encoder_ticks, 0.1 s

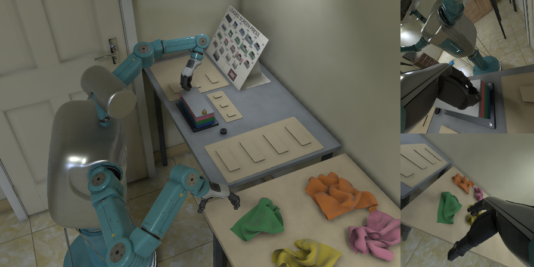R joints 125 84 -76 123 86 -87 39, 474 -371 194, 0 0 -100, 100 0 0, 96, tips 15 -12 123, 21 106 124, 4 106 125. L joints 127 50 -120 49 136 -115 -130, 516 436 109, -1 0 -100, 67 75 -1, 23, tips 27 -27 124, 23 -67 125, 5 -64 125. Torso joints 159. Base. Camera 273 -1202 1318, 13 72 -68, 98 -20 -2
3466,3001,1178,3444,3025,1056,2489,96,15,-12,123,21,106,124,4,106,125,3492,2615,687,2602,3599,735,566,23,27,-27,124,23,-67,125,5,-64,125,159,0,0,2048

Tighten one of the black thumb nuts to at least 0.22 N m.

3466,3001,1178,3445,3025,1056,2489,96,15,-12,123,21,106,124,4,106,125,3493,2616,686,2605,3593,733,561,26,26,-26,124,23,-69,125,5,-66,124,159,0,0,2048
